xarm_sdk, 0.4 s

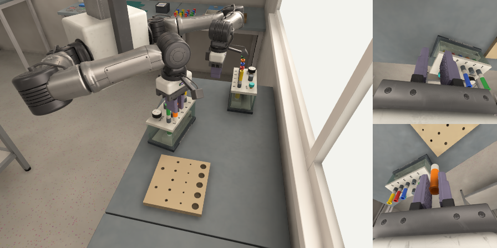R 530 -132 315, 1 -1 -100, 2 -100 1, 15. L 440 201 251, 0 0 -100, 44 -90 0, 23. Base. Camera 928 -518 739, -50 55 -67, 74 68 1
right.set_servo_cartesian([529.6, -131.8, 314.6, 179.6, -0.3, 1.3])
right.set_gripper_position(137)
left.set_servo_cartesian([440.5, 200.6, 251.4, 179.9, 0.1, 26.1])
left.set_gripper_position(208)
base.move(0.0, 0.0, 0.0)

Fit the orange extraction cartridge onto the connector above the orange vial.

right.set_servo_cartesian([439.2, -51.3, 296.6, 180.0, 0.0, 1.8])
right.set_gripper_position(109)
left.set_servo_cartesian([440.2, 200.1, 251.4, 179.9, 0.0, 26.1])
